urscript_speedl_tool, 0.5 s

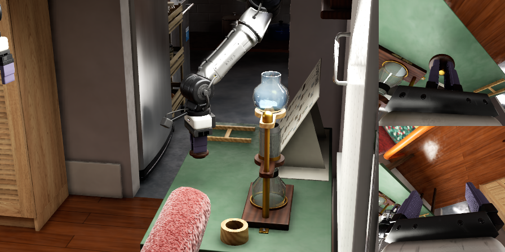R -531 466 1598, 0 100 0, -90 0 44, 94. L 8 711 1661, 1 100 -1, -31 1 95, 14. Base. Camera 845, -1 36 93, 100 3 0

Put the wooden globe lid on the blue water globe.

speedl(in_tool([0.000, 0.000, 0.000, 0.00, 0.00, 0.00]), a=5) # right
rq_move(0) # right
speedl(in_tool([-0.033, -0.089, -0.220, -0.01, 0.01, -0.02]), a=5) # left
rq_move(237) # left
set_base([0.000, 0.000, 0.000])
